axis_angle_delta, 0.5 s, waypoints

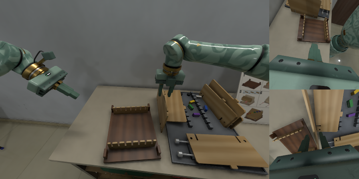R 552 -146 953, -1 0 -100, -10 -100 0, 34. L 483 240 1005, -7 -70 -71, -100 9 0, 0. Base. Head 0 39. Camera 208 0 1259, 78 0 -63, 0 -100 0

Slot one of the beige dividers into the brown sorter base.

right position: 0.0 0.0 -3.5; rotation: 0.05 -1.00 -0.06 0.6
left position: 0.0 0.0 0.0
base: 0.0 0.0 0.0
